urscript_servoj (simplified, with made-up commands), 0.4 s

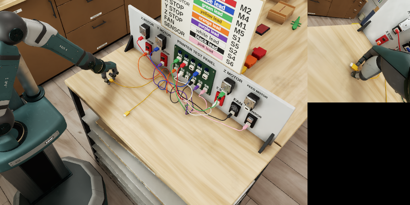R joints -93 25 123 -5 -8, 25 508 15, 9 1 -100, -16 99 -1, 12, tips 15 27 125, 15 64 125, 7 44 75. Torso joints 612. Base. Camera 845 21 1009, -45 42 -78, 69 72 -1
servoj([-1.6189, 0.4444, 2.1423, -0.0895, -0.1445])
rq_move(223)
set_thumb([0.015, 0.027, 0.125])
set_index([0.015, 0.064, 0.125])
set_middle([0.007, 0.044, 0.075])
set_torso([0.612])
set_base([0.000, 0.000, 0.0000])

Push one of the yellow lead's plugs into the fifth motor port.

servoj([-1.6174, 0.4531, 2.1454, -0.1071, -0.1453])
rq_move(249)
set_thumb([0.015, 0.032, 0.124])
set_index([0.016, 0.058, 0.125])
set_base([0.000, 0.000, 0.0003])
